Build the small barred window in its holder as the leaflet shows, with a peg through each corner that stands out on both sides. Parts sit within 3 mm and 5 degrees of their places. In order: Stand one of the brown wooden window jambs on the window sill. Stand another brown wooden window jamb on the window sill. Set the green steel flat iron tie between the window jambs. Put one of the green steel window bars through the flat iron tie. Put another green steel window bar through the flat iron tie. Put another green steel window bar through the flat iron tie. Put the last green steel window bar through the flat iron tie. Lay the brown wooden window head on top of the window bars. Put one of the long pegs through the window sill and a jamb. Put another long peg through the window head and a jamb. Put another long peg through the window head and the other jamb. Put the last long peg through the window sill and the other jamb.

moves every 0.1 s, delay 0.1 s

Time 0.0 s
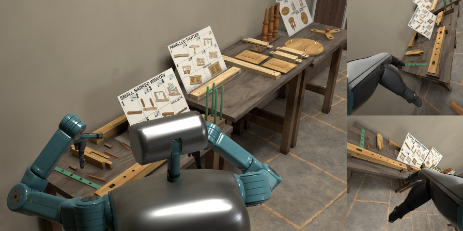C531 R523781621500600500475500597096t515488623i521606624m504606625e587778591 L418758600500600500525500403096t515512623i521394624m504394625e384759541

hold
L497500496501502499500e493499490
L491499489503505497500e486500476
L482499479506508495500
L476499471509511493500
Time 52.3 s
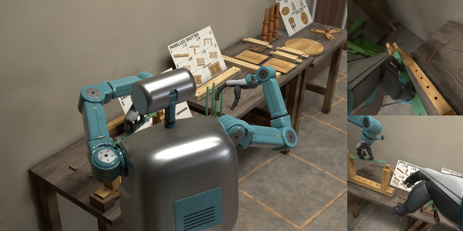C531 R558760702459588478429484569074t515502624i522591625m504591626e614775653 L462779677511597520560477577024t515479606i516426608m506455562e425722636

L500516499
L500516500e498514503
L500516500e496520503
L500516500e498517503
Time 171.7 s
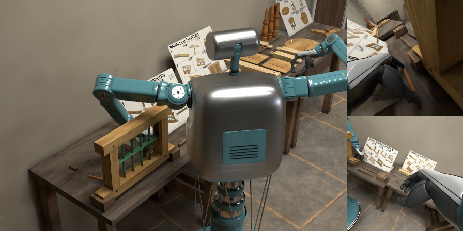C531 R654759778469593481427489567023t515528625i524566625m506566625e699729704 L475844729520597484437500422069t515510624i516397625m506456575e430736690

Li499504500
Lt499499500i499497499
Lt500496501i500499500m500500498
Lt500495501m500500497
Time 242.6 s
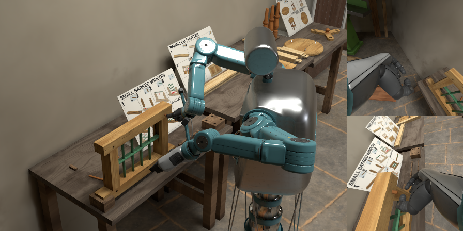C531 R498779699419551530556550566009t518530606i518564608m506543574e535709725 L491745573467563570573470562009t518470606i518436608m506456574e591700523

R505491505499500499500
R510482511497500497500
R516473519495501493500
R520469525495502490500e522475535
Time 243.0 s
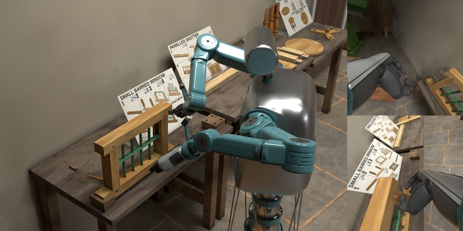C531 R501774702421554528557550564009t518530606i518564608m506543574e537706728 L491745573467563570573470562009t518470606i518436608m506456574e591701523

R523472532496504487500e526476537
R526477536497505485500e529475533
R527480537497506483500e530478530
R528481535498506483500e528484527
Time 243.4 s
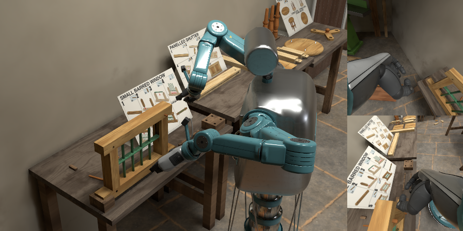C531 R511763715434570528569542558009t518530606i518564608m506543574e547696743 L491745573467563570573470562009t518470606i518436608m506456574e591701523

R526481529499505484500e526483519
R523481522499505486500e523482512
R517484514499504490500e516489508
R511489509500503494500e510495506
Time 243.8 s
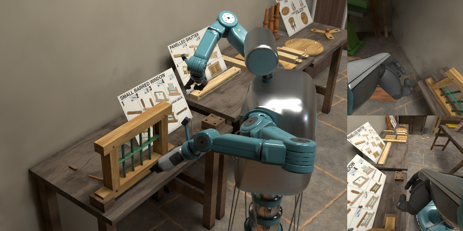C531 R523756726452582530581528552009t518530606i518564608m506543574e558689752 L491745573467563570573470562009t518470606i518436608m506456574e591701523

R505495505500501497500e504499503
Re501500501
R500500500
hold
hold
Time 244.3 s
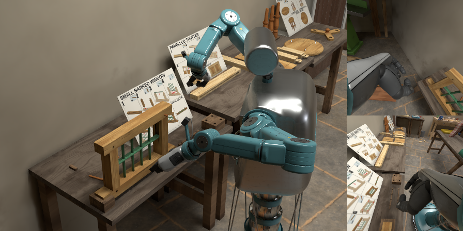C531 R525754728456584531582525551009t518530606i518564608m506543574e561688754 L491745573467563570573470562009t518470606i518436608m506456574e591701523

B503501503
B511502513
B522504526
B534507540
B544510552
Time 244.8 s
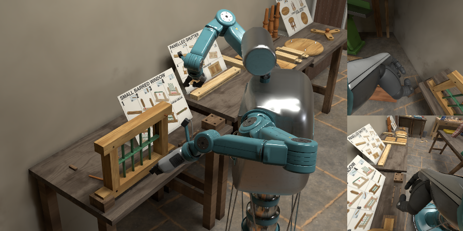C531 R518754725454584529580525554009t518530606i518564608m506543574e552688752 L490744569464563569570470565009t518470606i518436608m506456574e592701523

B552512561
B558513568
B561514572
B561515573
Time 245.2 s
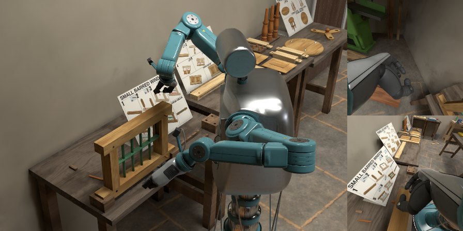C531 R482754709450584521569525568009t518530606i518564608m506543574e512688742 L483745550452563561558470576009t518470606i518436608m506456574e591701523

B560515572
B557514568
B551512561
B543510552
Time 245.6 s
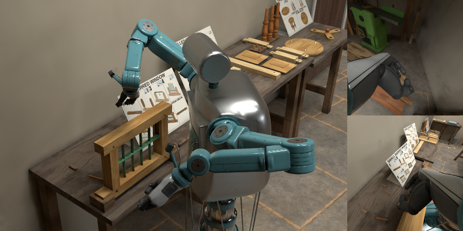C531 R444754680447584509553524581009t518530606i518564608m506543574e466688719 L479745525440563549540470587009t518470606i518436608m506456574e591701523

R502499501500500500500 B534507541
B524504528
B512502514
hold
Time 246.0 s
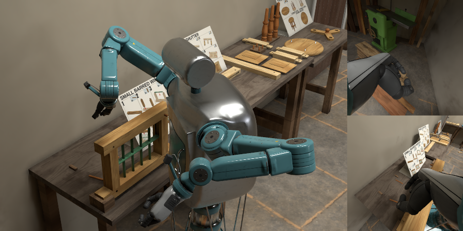C531 R424754659447584503542524587009t518530606i518564608m506543574e442688701 L480745511434563541528470591009t518470606i518436608m506456574e591701523

hold
hold
hold
hold
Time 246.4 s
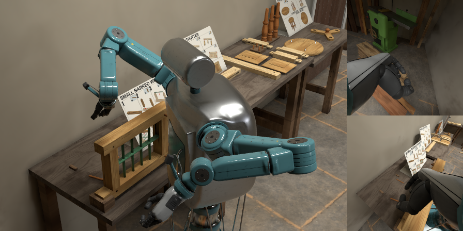C531 R424754659446584502542524588009t518530606i518564608m506543574e441688700 L481744510434563541528470591009t518470606i518436608m506456574e591701523

hold
hold
hold
R499501501 L499501501
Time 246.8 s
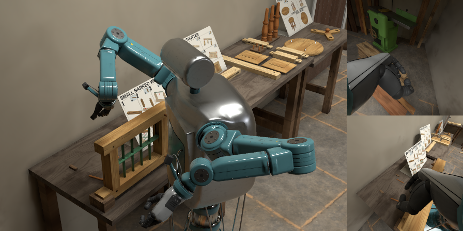C531 R424754659446584502542524588009t518530606i518564608m506543574e441688700 L480745510434563541527470591009t518470606i518436608m506456574e591701523

R498506509500499496500 L494506505502503499500
R496513518500499492500 L488513510505507498500
R493521528500498488500 L480521515507510498500
R491527535500498486500 L475527519509512497500
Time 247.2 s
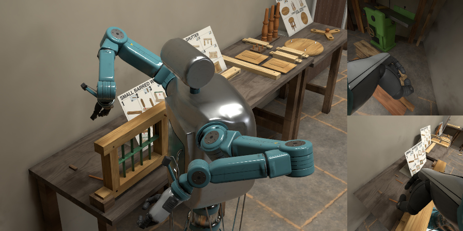C531 R423757662451587502542522588009t518530606i518564608m506543574e440690704 L478747513437563546531467589009t518470606i518436608m506456574e589702520

R493532539500499485500e502523535 L473531522511514497500
R495535539500500486500 L473532524511514497500
R497537537499501487500 L473533526512514497500
R500540536499503489500 L474533528513514497500
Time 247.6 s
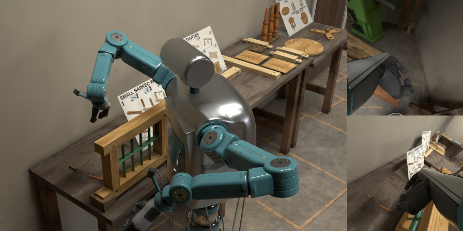C531 R421770678470595501544513589009t518530606i518564608m506543574e440700718 L468759522450557565545453576009t518470606i518436608m506456574e576710507

R502542534499505491500 L477533530513513498500
R504543531499506493500e505522518 L479534532514512498500
R507544528500505495500 L482534534515510499500
R508545527501505497500 L483534536516509499500
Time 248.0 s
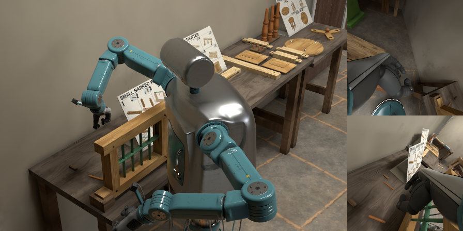C531 R422787692484599500551508586009t518530606i518564608m506543574e442711728 L458773535466544583556438555009t518470606i518436608m506456574e560724499

R509546526502503499500e506535515 L486534538516508500500
R510547524503502501500e506536514 L488533540517508500500
R511547523504501503500e505533509 L490532541518506500500
R512547521505500505500e504530505 L492531541518505500500
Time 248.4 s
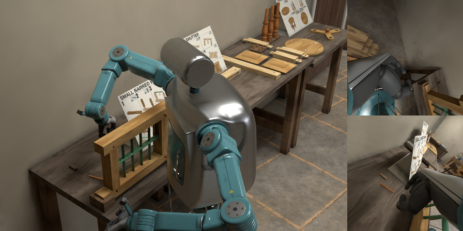C531 R426807703487599504555504583009t518530606i518564608m506543574e444723733 L452786551478522595562428531009t518470606i518436608m506456574e547739497

R513547520505500505500e505531504 L494529541518504500500
R513547519505499505500e502529499 L496527543518503500500
R512542518505499505500e501526496 L497527543518501499500
R509535514505499504500e503524498 L498525542518500499500
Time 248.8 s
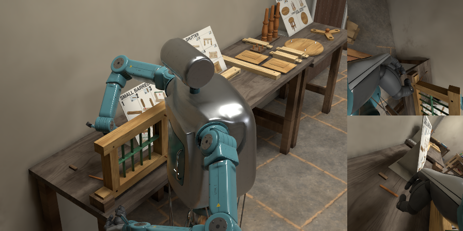C531 R430827712480597511555502583009t518530606i518564608m506543574e446736734 L450797569484496599563423507009t518470606i518436608m506456574e538756502

R507525511503500503500 L499522537516500500500
R505517507502500502500 L500518532514500500500
R503508503 L500512523510500500500
L500508515506500500500
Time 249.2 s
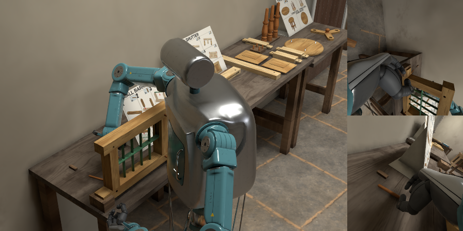C531 R433838717476596516555500584009t518530606i518564608m506543574e446743733 L449805585485473595563423488009t518470606i518436608m506456574e536774512

L500504507503500500500
R500500500
L500501500
hold
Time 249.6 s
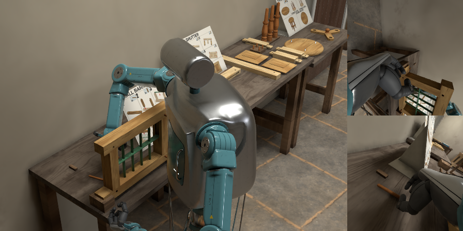C531 R434839717476596516555500584009t518530606i518564608m506543574e446744733 L449807589485467593563424484009t518470606i518436608m506456574e535778516

hold
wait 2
R499508500
R499516500
R499520501
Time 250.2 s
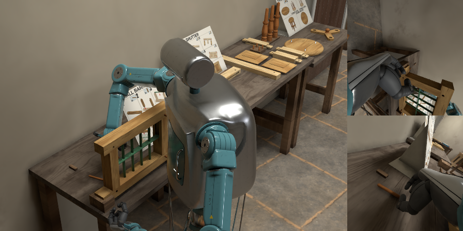C531 R433840717476596516555500584009t518530606i518564608m506543574e446744733 L449807589485468593562424484009t518470606i518436608m506456574e535778516

R499518500500500501500
R500515500
R500512500
hold
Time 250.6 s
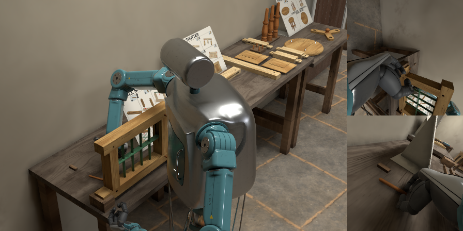C531 R433847717475595516555500584009t518530606i518564608m506543574e445749729 L449807589485468593562424484009t518470606i518436608m506456574e535778516

R500502500
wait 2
Rt500505500i501495500
hold
Ri500495500
